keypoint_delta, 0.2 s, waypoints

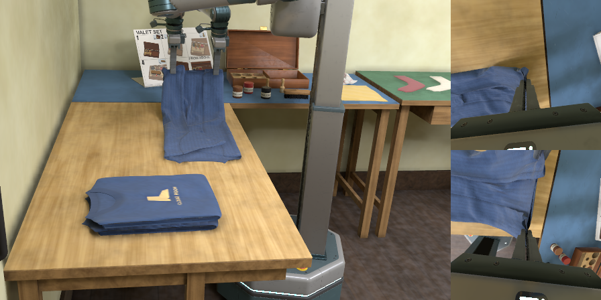R -14 526 2233, -3 98 22, -14 -22 96, 4. L -197 524 2210, -3 99 15, -14 -15 98, 4. Base. Camera 710, 2 37 93, 100 -5 0

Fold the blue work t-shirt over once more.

R506471456497495529499493519 L506470459499495514497497523 B500500500
